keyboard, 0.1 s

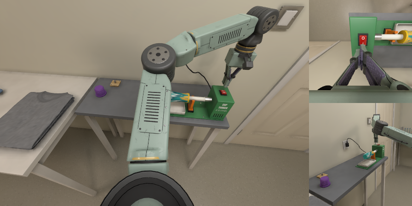R 338 344 465, 0 100 0, -99 0 12, 0. Base. Head -8 46. Camera 523, 0 72 69, 100 0 0

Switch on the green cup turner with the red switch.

> a1 r10 s3 z40
